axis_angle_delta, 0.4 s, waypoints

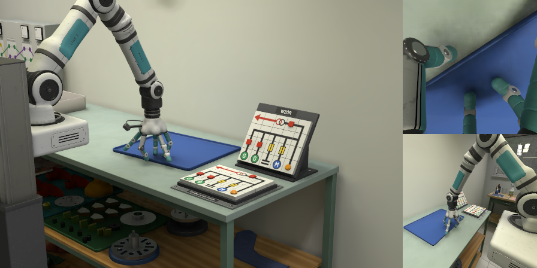R 524 7 882, 0 0 -100, 99 10 0, 61, tips 0 -38 146, 113 -37 129, 23 31 147, -22 31 146, -111 -36 131. Base. Camera -882 -1652 1574, 68 68 -27, 70 -71 -1

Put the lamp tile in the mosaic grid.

position: 0.3 0.0 0.0; rotation: -0.27 0.29 0.92 0.3; gripper: 6.1; thumb: 0.0 0.0 0.0; index: -0.1 0.0 0.1; middle: 0.0 -0.1 0.0; ring: 0.0 0.0 0.0; little: -0.2 -0.1 -0.2
base: 0.0 0.0 0.0
